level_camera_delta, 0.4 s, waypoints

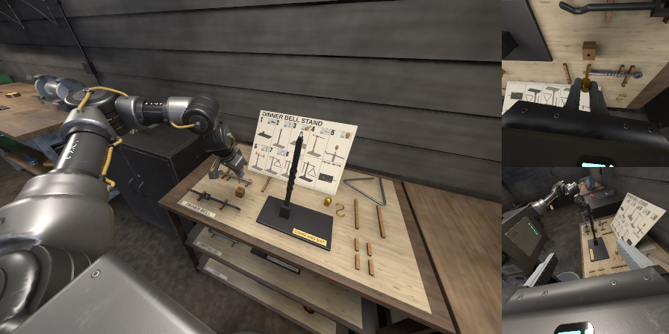R 523 154 167, -87 28 41, 43 2 90, 110. L -46 419 498, 27 91 33, -78 0 63, 17. Base. Head 27 38. Camera 1340, 0 62 79, 100 0 0

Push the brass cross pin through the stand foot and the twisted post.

R408586422497504488500 L501500500500500500484 B500500500
